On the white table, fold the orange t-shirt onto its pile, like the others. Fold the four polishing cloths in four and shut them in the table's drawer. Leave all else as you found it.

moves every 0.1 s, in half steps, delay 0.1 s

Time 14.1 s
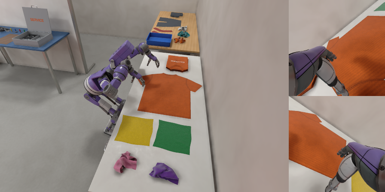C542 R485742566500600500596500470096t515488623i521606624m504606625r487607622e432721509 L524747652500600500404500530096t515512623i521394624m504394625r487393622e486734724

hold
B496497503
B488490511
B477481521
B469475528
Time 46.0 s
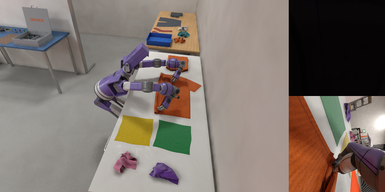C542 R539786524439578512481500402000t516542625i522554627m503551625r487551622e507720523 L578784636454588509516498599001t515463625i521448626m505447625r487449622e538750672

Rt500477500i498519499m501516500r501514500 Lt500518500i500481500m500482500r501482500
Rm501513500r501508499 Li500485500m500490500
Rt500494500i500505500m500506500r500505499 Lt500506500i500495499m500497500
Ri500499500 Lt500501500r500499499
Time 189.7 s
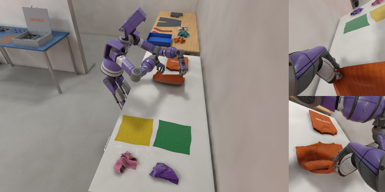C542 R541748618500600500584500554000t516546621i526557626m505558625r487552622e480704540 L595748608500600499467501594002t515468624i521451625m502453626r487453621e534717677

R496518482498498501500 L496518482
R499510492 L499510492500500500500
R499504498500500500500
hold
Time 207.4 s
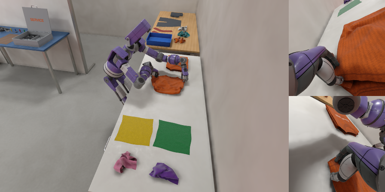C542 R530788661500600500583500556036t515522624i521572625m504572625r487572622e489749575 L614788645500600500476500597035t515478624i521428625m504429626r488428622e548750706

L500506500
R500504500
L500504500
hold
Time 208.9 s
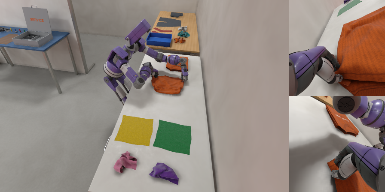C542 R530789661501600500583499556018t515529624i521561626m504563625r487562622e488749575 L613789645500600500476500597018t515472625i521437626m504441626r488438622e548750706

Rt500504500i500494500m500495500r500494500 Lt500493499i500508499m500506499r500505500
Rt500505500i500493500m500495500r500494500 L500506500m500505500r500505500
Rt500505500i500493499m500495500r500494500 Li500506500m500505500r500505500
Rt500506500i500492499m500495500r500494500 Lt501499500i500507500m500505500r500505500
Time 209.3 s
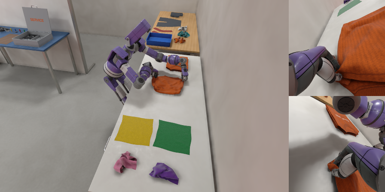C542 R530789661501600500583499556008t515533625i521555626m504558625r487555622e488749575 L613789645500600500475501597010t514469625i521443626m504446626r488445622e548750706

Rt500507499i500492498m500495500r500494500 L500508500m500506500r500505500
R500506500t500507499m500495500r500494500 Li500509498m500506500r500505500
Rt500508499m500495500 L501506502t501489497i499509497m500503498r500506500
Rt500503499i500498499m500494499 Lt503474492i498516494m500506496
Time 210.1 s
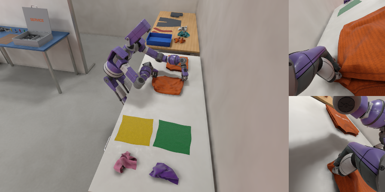C542 R530789661500600500583500556000t515539625i520551626m504551625r487547622e488749575 L614789645500600499475501597001t514466624i521450625m506450626r487452623e548750706

Ri498477488 Lt505463482
Rm501490495
Li497523489m499513493
hold
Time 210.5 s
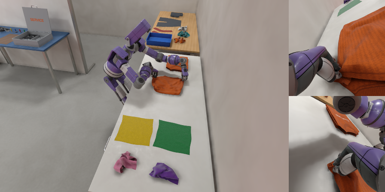C542 R530789661500600500583500556000t515540624i522551626m503550625r487547622e488749575 L614789645500600500476501597001t514466624i521450625m505450626r487452623e548750706

Lt505462482
Li497523488m503513493
hold
L501508502t506461481
hold
Lm503514493
L500506500
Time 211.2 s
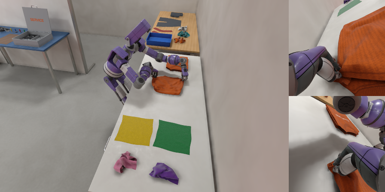C542 R530789661500600500583500556000t515540624i522551626m503550625r487547622e488749575 L614789645500600499476501597000t514466624i521450626m502451627r487451623e548750706

hold
R500506500
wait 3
L501508502
hold
hold
R500498496 L499500498
R500490494 L499492496
R499478492500502500500 L497480492
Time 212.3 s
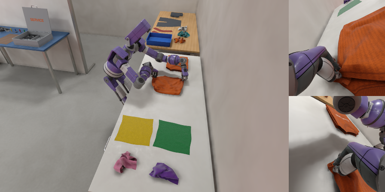C542 R530788661500600500583500556000t515540624i522551626m503550625r487547622e488748574 L614788645500600500475500597000t514466624i521450626m502451627r487452623e548750706

R501466491500504500500 L497466491
R500456487 L495458487503500501500
R498452484501504502500 L494454485
R498452482 L495452481
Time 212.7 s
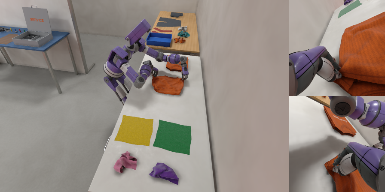C542 R529781658500600500584500554000t515540624i522551626m503550625r487547622e490744572 L613781643500600501476499597000t514466624i521450625m502451627r487452623e549747704

R497452480500504500500 L494452479
R496454478500504500500 L494454477
R497454475500504500500 L495454474498498501500
R497456474500504500500 L495456474
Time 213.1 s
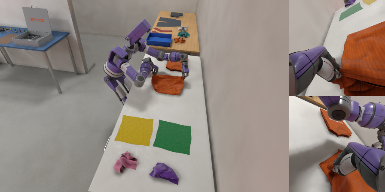C542 R529771654500600500585500552000t515540624i522551626m503550625r487547622e490738568 L611771638500600501475499597000t514466624i521450625m502451627r487452623e551743701

R496456472500504500500 L494456472500498500500
R496460472 L494460472
R497468475498502501500 L495468476
R498476482 L497476480
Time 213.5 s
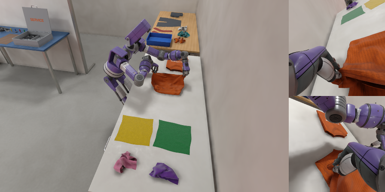C542 R528762648500600500587500550000t515540624i522551626m503550625r487547622e488732564 L610762632500600501474499597000t514466624i521450626m502451627r487452623e552739697

R497484486500502500500 L497482486
R497492492
L499498498
hold
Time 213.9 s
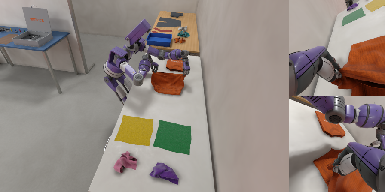C542 R527759646500600500587500549000t515540624i522551626m503550625r487547622e487731563 L610759630500600501474499597000t514466624i521450626m502451627r487452623e553737696

hold
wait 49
R500496496500502500500 L499496496
R498492490 L498490490500498500500
R497484480500504500500 L497484480
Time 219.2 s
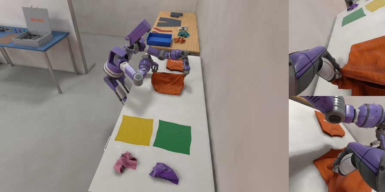C542 R527758645500600500588500548000t515540624i522551626m503550625r487547622e486730562 L610758629500600500474499596000t514466624i521450626m502451627r487452623e553737695

R496478472500504500500 L496478472
R495476470500506500500 L495476468
R495476468500506500500 L495474468500498500500
R495476470500506500500 L493474469
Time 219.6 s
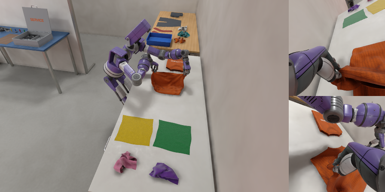C542 R526753638500600500589500545000t515540624i522551626m503550625r487547622e482727558 L609753623499600500473499596000t514466624i521450626m502451627r487452623e553733690

R496476472500504500500 L493476470499498498500
R496482478498504501500 L495482476
R499488485 L499490485
R500494494 L500494494
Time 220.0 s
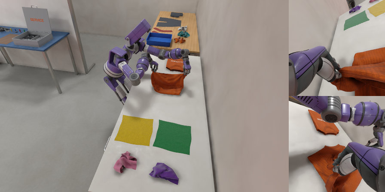C542 R526749634500600500591500542000t515541624i522551626m503550625r487547622e479724555 L608749618500600500472500596000t514466624i521450626m502451627r487452623e553730686

hold
hold
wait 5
B501497500
B502494500
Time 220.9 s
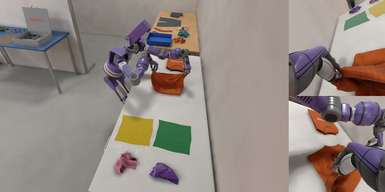C542 R526749633500600499591500542000t515541624i522551626m503550625r487547622e479724555 L608749618500600500472500596000t514466624i521450626m502451627r487452623e553730686

B503490500
B503487500
B504483500
R499500498 B505480500
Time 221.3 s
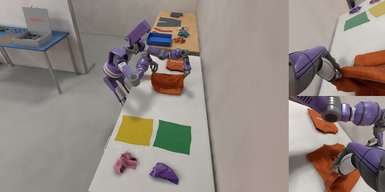C542 R525749629500600499591500542000t515541624i522551626m503550625r487547622e478724549 L607749613500600500472500596000t514466624i521450626m502451627r487452623e552730680

B507477501
B507474501
B508471500
B508469500
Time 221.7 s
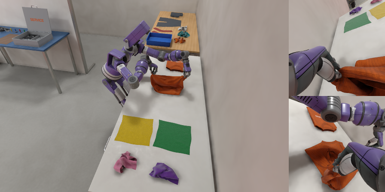C542 R523749618500600499591500543000t515541624i522551626m503550625r487547622e476724538 L605749603500600500472500596000t514466624i521450626m502451627r487452623e550730669

B509467500
B510464501
B510463500
B510462500
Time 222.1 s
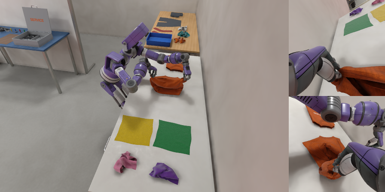C542 R520749603500600499590500543000t515541624i522551626m503550625r487547622e473724523 L602749588500600500472500596000t514466624i521450626m502451627r487452623e547730654

B511461500
B511460501
B511461501
B510462500
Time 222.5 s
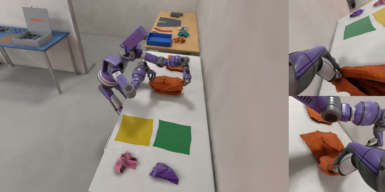C542 R517749586500600500590500543000t515541624i522551626m503550625r487547622e470724506 L599749571500600500472500596000t514466624i521450626m502451627r487452623e544730637

B510461500
B510462500
B510463501
B510465501
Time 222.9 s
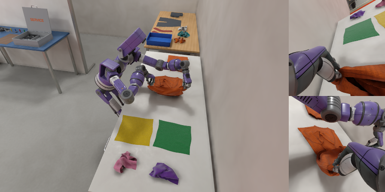C542 R513749570500600499590500543000t515541624i522551626m503550625r487547622e467724489 L595749554500600500472500596000t514466624i521450626m502451627r487452623e540730621

B509467500
B509469500
B508471500
B507474500
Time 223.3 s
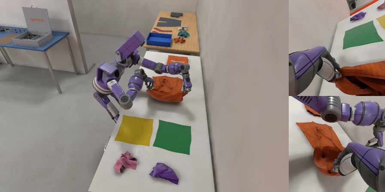C542 R511749555500600499590500543000t515541624i522551626m503550625r487547622e465724476 L593749540500600500472500596000t514466624i521450626m502451627r487452623e538730607

B506477500
B505480501
B504484500
B504487500
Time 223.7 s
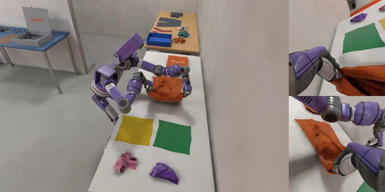C542 R509749546500600500590500543000t515541624i522551626m503550625r487547622e463724467 L591749531500600500471500596000t514466624i521450626m502451627r487452623e536730598

B503491500
B502494500
hold
hold
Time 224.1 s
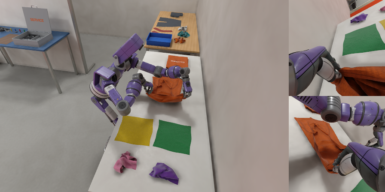C542 R509749542500600500590500543000t515541624i522551626m503550625r487547622e462724464 L591749527500600500472500596000t514466624i521450626m502451627r487452623e536730595

hold
hold
hold
hold
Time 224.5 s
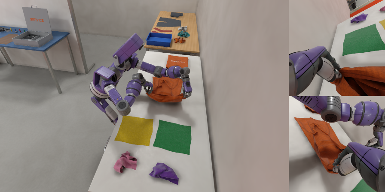C542 R509749542500600499590500543000t515541624i522551626m503550625r487547622e462724464 L591749527500600500472500596000t514466624i521450626m502451627r487452623e536730595

hold
hold
R499506496502500499500 L499506496
R498512490504502499500 L497512491502498499500
R496520484506502500500 L496522482
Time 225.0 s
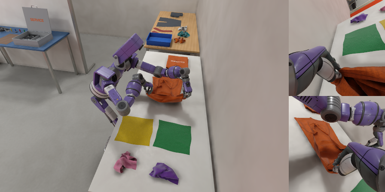C542 R508750542500600501591499543000t515541624i522551626m503550625r487547622e461725463 L590750526500600501471499596000t514466624i521450625m502451627r487452623e535731595

R497528480508502499500 L494528479504498499500
R495536476510502498500 L494536477506496500500
R495540474510504498500 L493538475506496500500
R495542474512504498500 L492542473504496499500
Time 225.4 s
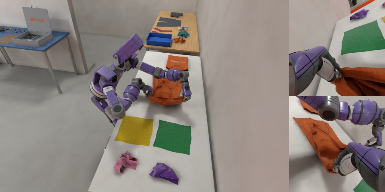C542 R508757537501600507591496541000t515541624i522551626m503550625r487547622e450731459 L589757522501600504469496595000t514466624i521450625m502451627r487452623e534732591

R495544474512502498500 L493544475504496499500
R496544478510502498500 L494544479506496498500
R497544480508504499500 L495542481506496498500
R498544482508504499500 L493544481504496499500
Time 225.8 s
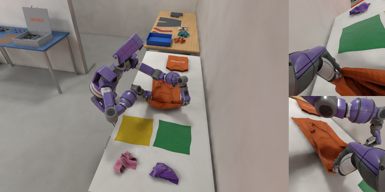C542 R507767533503599515592492538000t515541624i522551626m503550625r487547622e438735457 L588767517502600508466493594000t514466624i521450625m502451627r487452623e532735588

R497546480510502498500 L494546483504496499500
R498548482509502497500 L496546484506494498500
R496546484508502499500 L496546484506494498500
R499542485506502500500 L498542488504496499500
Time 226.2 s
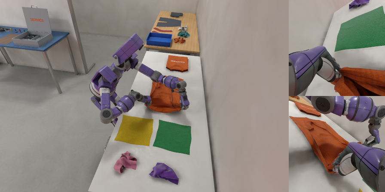C542 R506777529504598522592488536000t515541624i522551626m503550625r487547622e429738456 L587776514502599512463490592000t514466624i521450625m502451627r487452623e529737584

R500538487506502500500 L498538490502496499500
R499530492506502498500 L497530492502498499500
R499520496504502499500 L499520496502498499500
R501510497 L499510498
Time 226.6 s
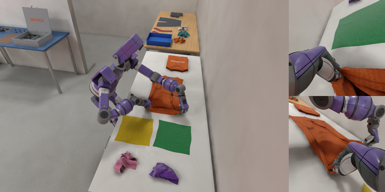C542 R506783527505597525593486534000t515541624i522551626m503550625r487547622e425740456 L586783512503599514461489591000t514466624i521450625m502451627r487452623e528738582

hold
R500500500
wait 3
R499502498 L499500498
R499504496 L499502496
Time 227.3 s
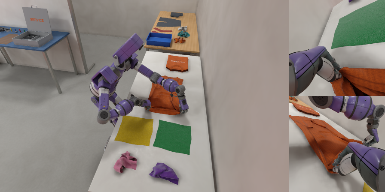C542 R506783527505597526593486534000t515541624i522551626m503550625r487547622e425740456 L586784512503599513460489591000t514466624i521450625m502451627r487452623e527739582

R498506494500502500500 L497506492
R499508492501504502500 L497508491502498499500
R498508490 L496510489
R498508488500502500500 L497510491500498500500
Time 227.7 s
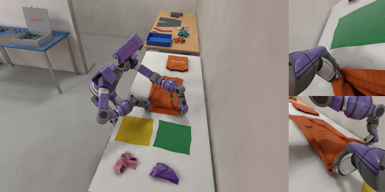C542 R506785526505597526594487533000t515541624i522551626m503550625r487547622e424740456 L586785510503599514460488591000t514466624i521450625m502451627r487452623e527738580

R497508492498502501500 L495508493
R498506494 L496504495
R499502498500502500500
hold
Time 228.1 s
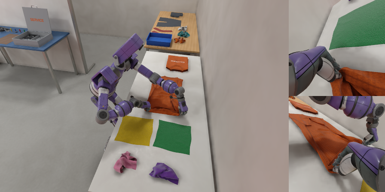C542 R505786524505597525594487532000t515541624i522551626m503550625r487547622e423740456 L585786509502599514459488591000t514466624i521450625m502451627r487452623e526738579

hold
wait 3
Rt505534482i497477489m502492495 Lt506462482m503513493r500501499
Rt503521490i498488495m501500498r500507501 Lt504474490i499511495m502504496r500494500
Rt501497499i499508500m501512500r499520502 Lt502497498i500492500m501488499r500485500
